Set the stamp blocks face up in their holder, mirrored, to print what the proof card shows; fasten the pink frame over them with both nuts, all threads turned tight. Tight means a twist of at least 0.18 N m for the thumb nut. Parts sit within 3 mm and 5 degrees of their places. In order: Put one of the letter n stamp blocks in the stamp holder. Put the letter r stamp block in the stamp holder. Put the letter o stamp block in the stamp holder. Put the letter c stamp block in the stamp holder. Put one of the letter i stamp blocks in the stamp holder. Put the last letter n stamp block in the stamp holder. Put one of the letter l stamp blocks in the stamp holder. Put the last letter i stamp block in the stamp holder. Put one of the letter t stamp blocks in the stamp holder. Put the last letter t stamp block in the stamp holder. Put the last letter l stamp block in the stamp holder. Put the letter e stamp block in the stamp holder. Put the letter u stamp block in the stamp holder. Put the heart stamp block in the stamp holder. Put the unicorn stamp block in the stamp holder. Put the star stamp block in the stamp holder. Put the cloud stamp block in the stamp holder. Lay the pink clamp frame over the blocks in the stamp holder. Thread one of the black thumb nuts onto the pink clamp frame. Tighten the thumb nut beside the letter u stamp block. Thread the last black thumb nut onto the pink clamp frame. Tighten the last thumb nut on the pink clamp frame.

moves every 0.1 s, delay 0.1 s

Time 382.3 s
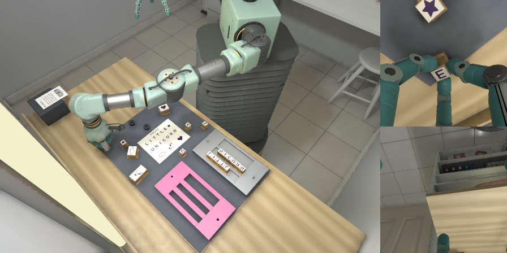C555 R454660528500600500512500401142t500418647i571541647m429541647e469623593 L414709375498600499552500414015t500513646i516492646m486493646e482652399

L508483500i494502498m507501498
L514477499i493502498
L524475496501499500500
L534476493501498500500i493502497m507502497
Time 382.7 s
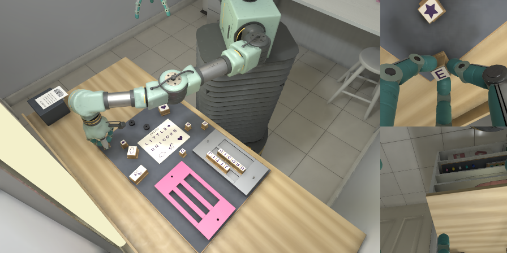C555 R454660528500600500512500401142t500418647i571541647m429541647e469623593 L416703375498600499552500414015t500513646i516492647m486492647e486650392

L544479490501497500500
L552482488501497500500t500498499
L559486486501497500500
L563488484501496500500
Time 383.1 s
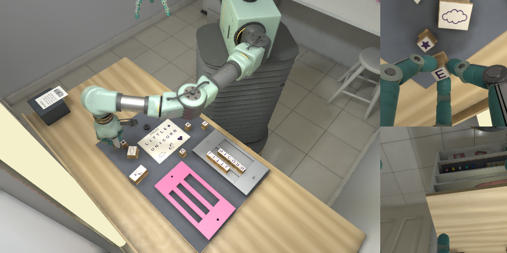C555 R454660528500600500512500401142t500418647i571541647m429541647e469623593 L432697371498600499555501416015t500513646i516492646m486492647e503650375

L567491483500496500500
L570493483501496500500i493501497
L572495482501496500500
L574496481501495500500t500499500m507501497
